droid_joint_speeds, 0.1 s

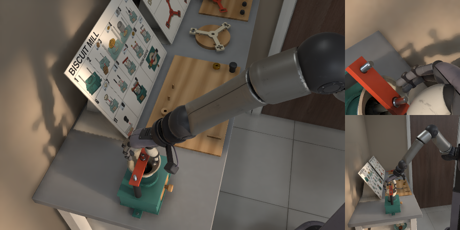R joints 135 11 -31 99 -11 -1 36, 505 -444 154, 3 -2 -100, 65 -76 4, 48, tips 13 9 105, 20 69 105, 5 70 106, -9 34 55. Torso joints 846. Base. Camera 668 -31 893, -32 -52 -79, -85 53 -1

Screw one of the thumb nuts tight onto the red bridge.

[0.30, -0.09, -0.08, 0.12, -0.01, -0.14, -0.03, 0.41, 0.000, 0.000, 0.000, 0.000, 0.000, 0.000, 0.000, 0.000, 0.000, 0.000, 0.000, 0.000, 0.000, 0.000, 0.000, 0.00]
